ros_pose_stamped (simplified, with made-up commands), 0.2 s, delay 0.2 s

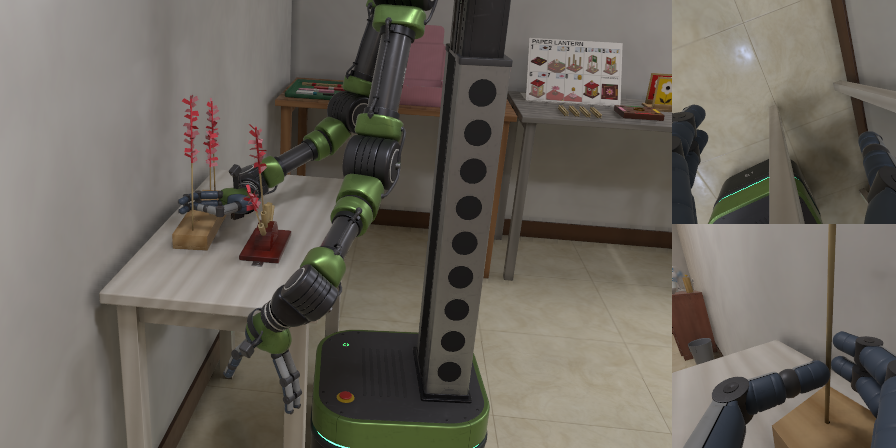R 507 253 814, 64 77 0, 77 -64 3, 9, tips 0 23 122, 12 50 147, -12 49 146. L 325 621 613, 12 2 -99, 86 -51 9, 126, tips 0 75 145, 12 -74 147, -12 -74 147. Camera 199 1739 1381, 0 -93 -36, -100 -2 4
right_pose: {position: {x: 0.5072, y: 0.2528, z: 0.8139}, orientation: {x: -0.635, y: -0.310, z: -0.645, w: 0.291}}
right_gripper: {position: 0.0094}
right_thumb: {thumb_x: 0.0000, thumb_y: 0.0227, thumb_z: 0.1218}
right_index: {index_x: 0.0115, index_y: 0.0496, index_z: 0.1466}
right_middle: {middle_x: -0.0115, middle_y: 0.0487, middle_z: 0.1464}
left_pose: {position: {x: 0.3246, y: 0.6210, z: 0.6129}, orientation: {x: 0.866, y: 0.497, z: 0.055, w: 0.022}}
left_gripper: {position: 0.1261}
left_thumb: {thumb_x: 0.0000, thumb_y: 0.0752, thumb_z: 0.1454}
left_index: {index_x: 0.0115, index_y: -0.0741, index_z: 0.1465}
left_middle: {middle_x: -0.0115, middle_y: -0.0741, middle_z: 0.1465}

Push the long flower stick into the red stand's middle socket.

right_pose: {position: {x: 0.5072, y: 0.2529, z: 0.8139}, orientation: {x: -0.635, y: -0.310, z: -0.645, w: 0.291}}
right_gripper: {position: 0.0003}
right_index: {index_x: 0.0115, index_y: 0.0250, index_z: 0.1455}
right_middle: {middle_x: -0.0115, middle_y: 0.0253, middle_z: 0.1452}
left_pose: {position: {x: 0.3247, y: 0.6209, z: 0.6129}, orientation: {x: 0.866, y: 0.497, z: 0.055, w: 0.022}}
